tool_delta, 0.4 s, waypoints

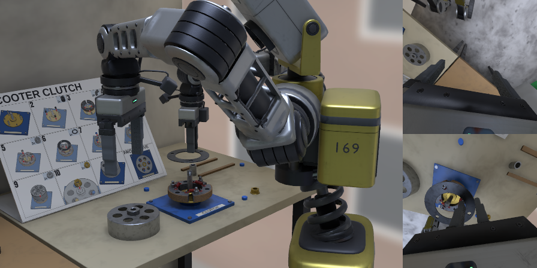R -31 472 1502, 0 100 0, 23 0 97, 23. L -142 322 964, 0 100 0, -27 0 -96, 110. Base. Camera 618, 0 28 96, 100 1 0

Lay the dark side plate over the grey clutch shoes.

R499475542501500478477 L500500500 B500500500
